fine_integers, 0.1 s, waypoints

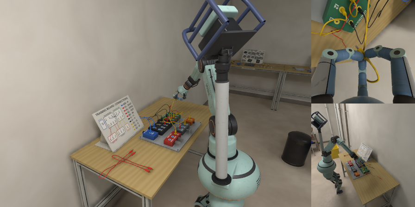R 477 -436 1050, 63 -7 -78, 77 15 61, 7, tips 0 -8 129, 12 5 133, -12 5 133. Base. Camera -208 976 1661, 49 -78 -39, -85 -53 0
47703,-43623,104978,16703,19067,5189,709,0,-844,12893,1247,526,13315,-1174,472,13342,0,0,0

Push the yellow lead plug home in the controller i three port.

48446,-46823,97436,17447,16961,6920,0,0,-840,13001,450,226,12820,-371,167,12855,-6,16,0
